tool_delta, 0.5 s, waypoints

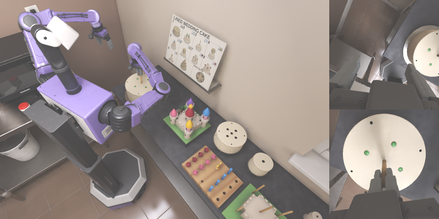R -190 857 992, 2 100 7, 97 0 -24, 11. L -428 719 1141, 7 99 12, 85 0 -53, 94. Base. Camera 1073, -1 79 61, 100 2 0

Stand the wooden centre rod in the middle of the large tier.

R500500501500500500517 L500500500 B500500500
